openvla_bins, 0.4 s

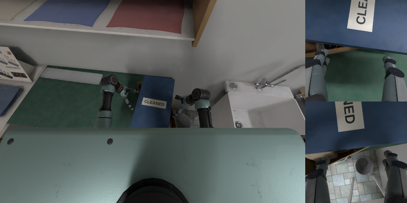R 171 39 749, -37 31 88, 26 -87 42, 126, tips 0 -75 145, 12 74 147, -12 74 147. L -144 -14 774, 45 44 78, -11 89 -44, 126, tips 0 75 146, 12 -74 147, -12 -74 146. Base. Head 0 66. Camera 819, 0 -41 -91

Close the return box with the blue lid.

121 128 130 129 123 131 255 128 128 128 128 128 128 128 128 128 136 129 128 130 120 132 255 128 128 128 128 128 128 128 128 128 128 128 128 128 128
